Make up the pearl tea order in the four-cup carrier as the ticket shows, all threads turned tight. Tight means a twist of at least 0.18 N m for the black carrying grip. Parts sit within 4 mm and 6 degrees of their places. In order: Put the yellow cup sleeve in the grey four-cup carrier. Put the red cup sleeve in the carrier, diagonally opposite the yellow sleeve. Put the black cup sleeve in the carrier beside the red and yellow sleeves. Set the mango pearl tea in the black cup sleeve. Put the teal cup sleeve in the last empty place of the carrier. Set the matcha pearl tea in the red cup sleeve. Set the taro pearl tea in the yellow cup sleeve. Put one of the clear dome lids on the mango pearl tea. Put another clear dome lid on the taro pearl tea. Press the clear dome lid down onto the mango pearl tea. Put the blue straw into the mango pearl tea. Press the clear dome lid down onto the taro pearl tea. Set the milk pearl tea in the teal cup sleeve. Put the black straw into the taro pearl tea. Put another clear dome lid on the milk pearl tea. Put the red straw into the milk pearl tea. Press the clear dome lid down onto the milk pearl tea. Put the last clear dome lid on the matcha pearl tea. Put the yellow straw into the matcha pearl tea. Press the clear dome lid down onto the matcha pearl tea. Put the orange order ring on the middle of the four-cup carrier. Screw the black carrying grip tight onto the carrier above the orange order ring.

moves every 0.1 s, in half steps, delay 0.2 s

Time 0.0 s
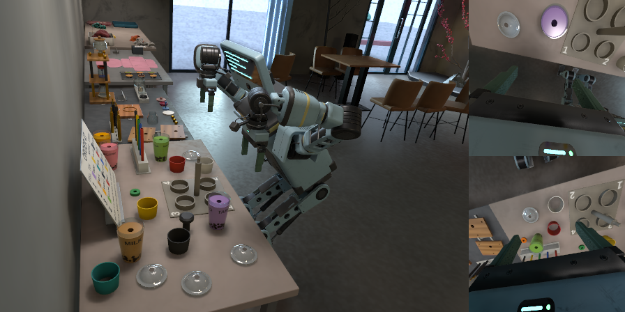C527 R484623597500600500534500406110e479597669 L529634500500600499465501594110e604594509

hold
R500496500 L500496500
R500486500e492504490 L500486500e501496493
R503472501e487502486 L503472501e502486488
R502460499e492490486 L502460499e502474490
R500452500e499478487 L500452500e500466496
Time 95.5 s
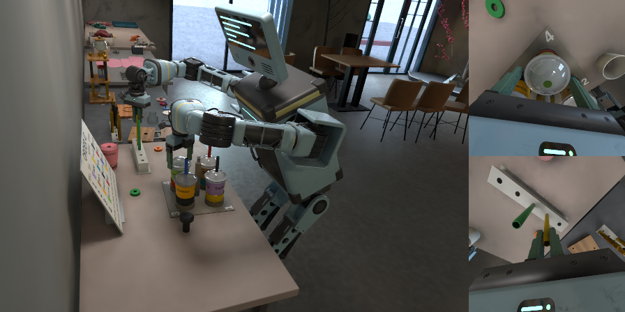C527 R406655612500600500406500534012e461600667 L463666543500600501561500579095e498596476

L502486499
hold
hold
L500502500
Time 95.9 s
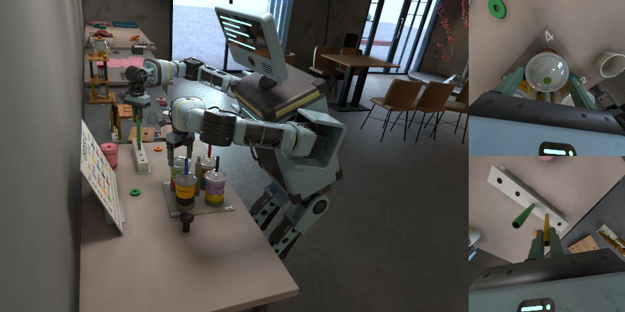C527 R406655612500600500406500534012e461600667 L464663543500600501561500579078e499595476

L500510500
L500518500
L500522500
L500526500
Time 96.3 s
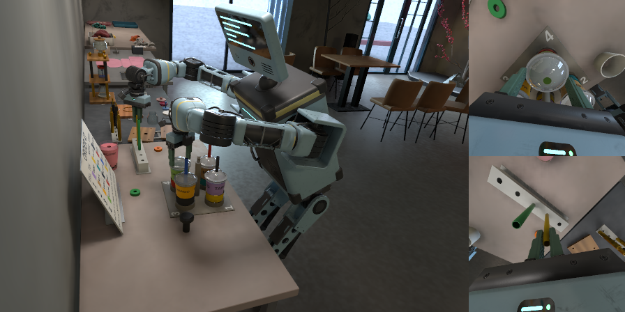C527 R406655612500600500406500534012e461600667 L464664543500600501561500579078e499596476

L500528500
L500530500
L500532500
hold
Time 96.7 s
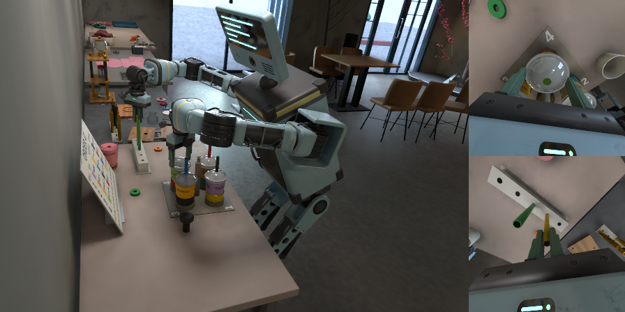C527 R406655612499600500406499534012e461600667 L464664543499600500561501579078e499596476

hold
R498480501e502486499 L500508500e497516499
R498456501e503476497 L498484496e504484498
R501426497 L490454476502494499500
R512410493 L482430451500486500490
R537416474 L476444423500478500500
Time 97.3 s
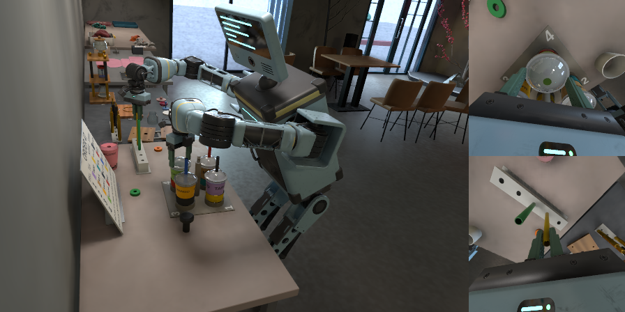C527 R406649612501600500406500534012e461596667 L463662542500600500561500579078e500593475

R561438455 L474470402500474500500
R574456443 L482492390500470500500e539498432
R576464438 L495502389500468500500e543498432
R579470434e497472482 L511506391500466500500e553500430
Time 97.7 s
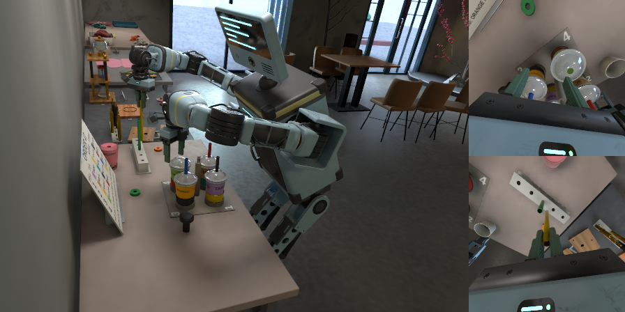C527 R415633606500600500406500534012e462590666 L458652525500600500546500589068e507590462

R575472431 L523508395500466500500e559500428
R574472428 L537510398498466501500
R571474427 L550518401497468499500
R568472424 L557528413499470498500
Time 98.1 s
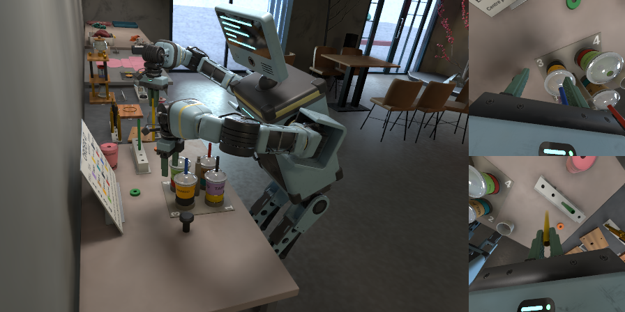C527 R431626591500600500406500534012e461585660 L461654501499600500523500597068e519590446

R564472421e490460441 L561544424499474498500e569518443
R562472420 L554562443500480500500e556524457
R559472419500500500500 L542574461500484500500e541534468
R556474416 L526570478e517532484
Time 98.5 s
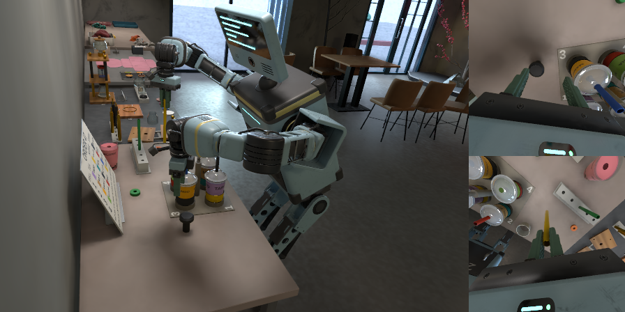C527 R446620574500600500406500534012e459576648 L474661483500600500502500600068e533594434

R553474415 L510552492
R551476414 L499526498
R546484418 L500510500
R534494436
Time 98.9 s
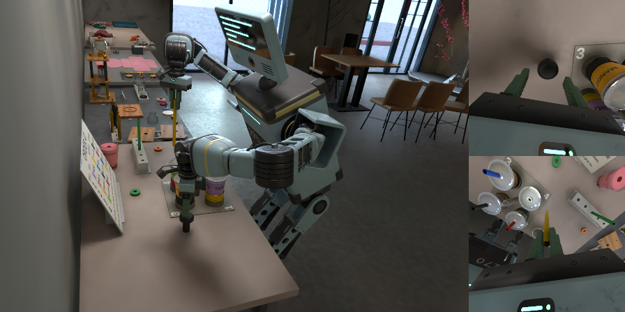C527 R460613554500600500406500534012e458569630 L478674479500600500496500600068e535600432

R522504458
R509506481
hold
hold
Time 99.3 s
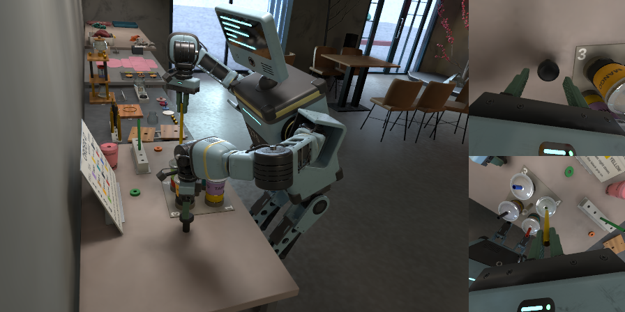C527 R465613543500600500406500534012e459567620 L478675479500600500496500600068e535600432

hold
R496510500
R491518499502500499500
R491522499
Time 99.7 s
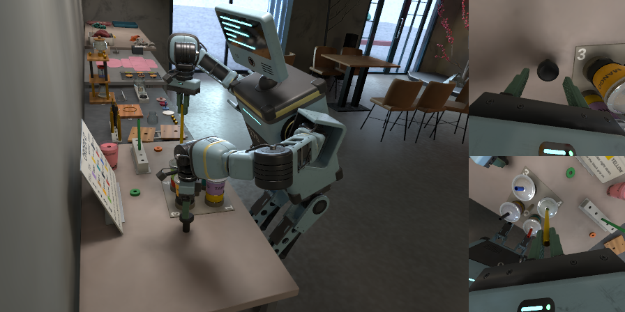C527 R465613543500600500406500534012e458568620 L478674479500600500496500600068e535600432

R495522498
R500522500
R500522500
R500530500
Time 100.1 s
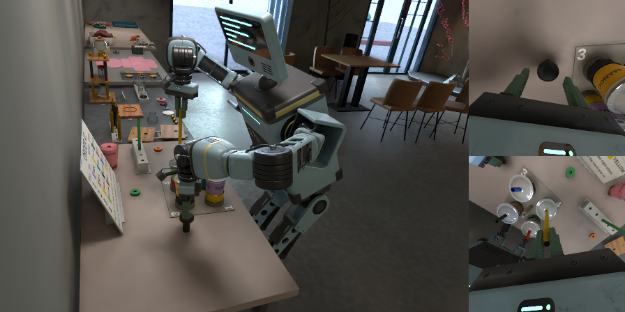C527 R464619543501600501406500534012e457570620 L478674479500600500496500600068e535600432

R500542500e494512500
R500568500501500497500e488522498
R498584501
R498592501503500497506
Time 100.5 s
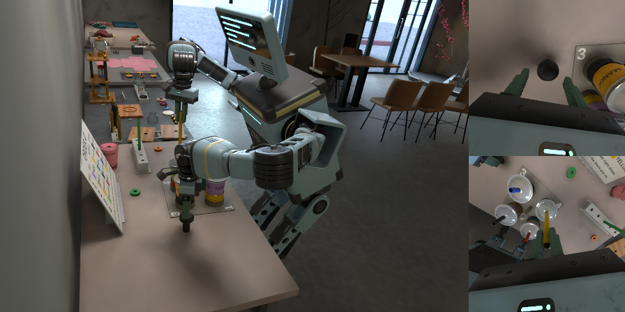C527 R464625543500600500406500534012e456572620 L479674479500600500496500600068e535600432

R499592503
R500592500
R497502499500500500505
R492502497
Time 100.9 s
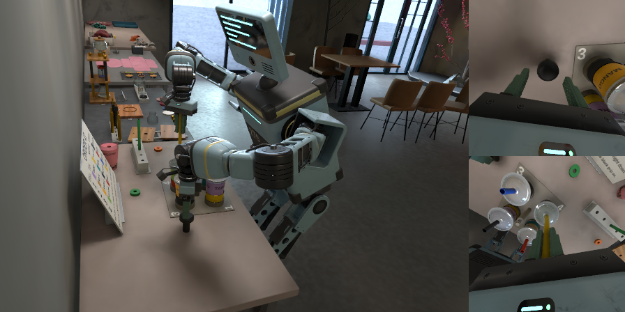C527 R464632543499600499406500534012e454576620 L479674479500600500496500600068e535599432

hold
hold
hold
hold
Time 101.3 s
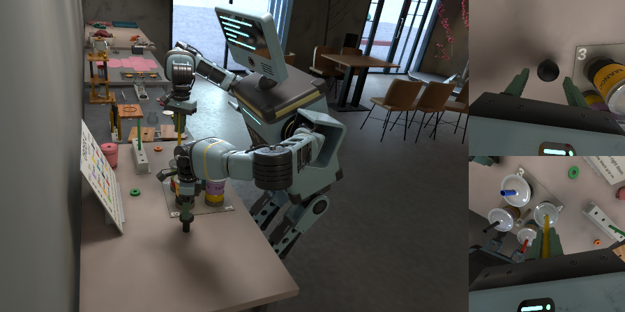C527 R462632542500600500406500534012e454576620 L478675479500600500496500600068e535600432

hold
hold
hold
hold
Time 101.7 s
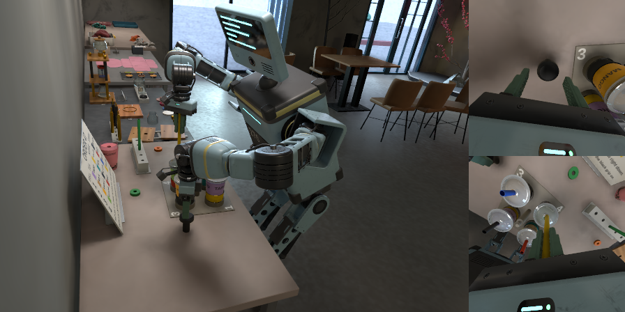C527 R463632542499600499406500534012e454576620 L478674479500600500496500600068e535600432

hold
R503500501
R503496501
R505496502501500497500
R508496503503500497500
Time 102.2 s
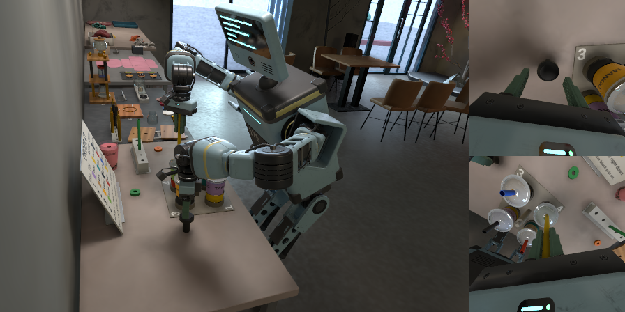C527 R463632543500600499406500534012e454576620 L478674479500600500496500600068e535600432

hold
R503500501
hold
hold
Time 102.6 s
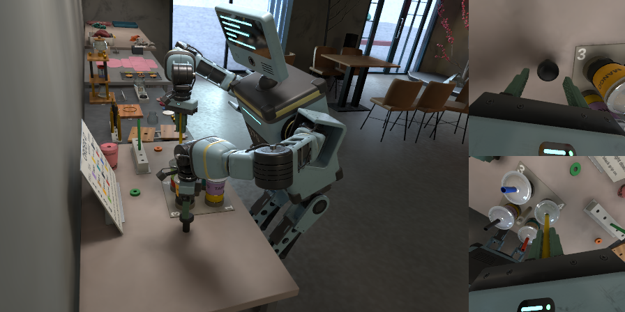C527 R464632543501600501406501534012e454576620 L478674479500600500496500600068e535600432

hold
R497500499
R497502499
R499506498
R500510500
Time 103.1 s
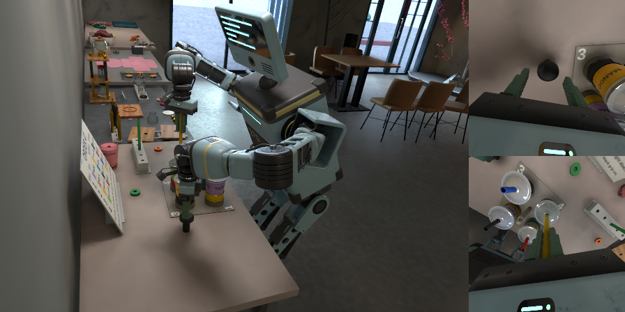C527 R464632543501600501406501534012e454576620 L478674479500600500496500600068e535600432

R500510500
R500508500
hold
hold
